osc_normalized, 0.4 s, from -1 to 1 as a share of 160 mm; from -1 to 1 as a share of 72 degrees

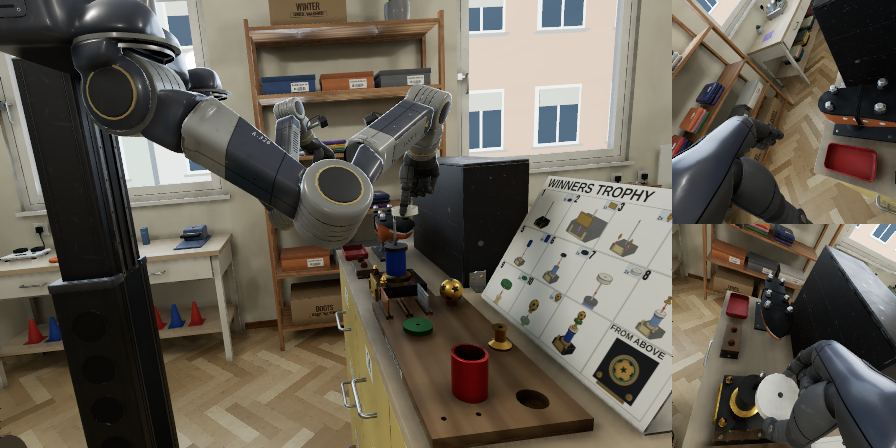R 518 32 219, -20 9 -98, 41 91 0, 33, tips 15 15 124, 15 80 125, 6 45 62, -10 42 56, -22 41 51. L 375 429 261, 0 0 -100, -72 -69 0, 96, tips 15 12 123, 21 -106 124, 4 -106 125, -13 -107 122, -28 -104 102. Base. Camera 287 -770 361, 9 98 -20, 99 -11 -7

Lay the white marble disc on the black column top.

[-0.082, 0.234, 0.031, 0.000, 0.000, 0.078, 0.64, 0.000, 0.000, 0.000, 0.000, 0.000, 0.000, 0.000, 0.000, 0.000, 0.000, 0.000, 0.000, 0.000, 0.000, 0.000, 0.000, 0.003, -0.001, 0.000, 0.000, 0.000, -1.00, 0.000, 0.000, 0.000, 0.000, 0.000, 0.000, 0.000, 0.000, 0.000, 0.000, 0.000, 0.000, 0.000, 0.000, 0.000, 0.000, 0.000, 0.000]
